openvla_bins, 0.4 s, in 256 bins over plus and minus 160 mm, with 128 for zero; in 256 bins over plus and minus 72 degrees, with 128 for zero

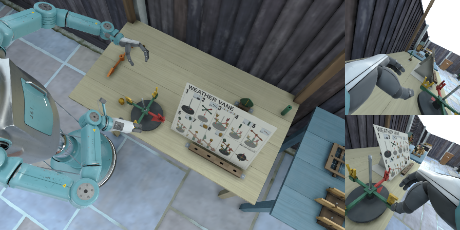R -184 44 1179, 19 1 98, 92 34 -19, 54, tips 15 12 125, 24 81 126, 6 81 125. L -168 -272 1293, 32 95 4, -94 32 -10, 56, tips 15 -11 124, 21 -82 126, 4 -83 125. Base. Camera 1266, -1 -35 -94

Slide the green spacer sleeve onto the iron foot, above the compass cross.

143 130 62 132 133 132 161 128 129 128 128 128 128 128 128 128 128 128 128 128 128 128 150 128 128 128 128 128 128 128 128 128 128 128 128
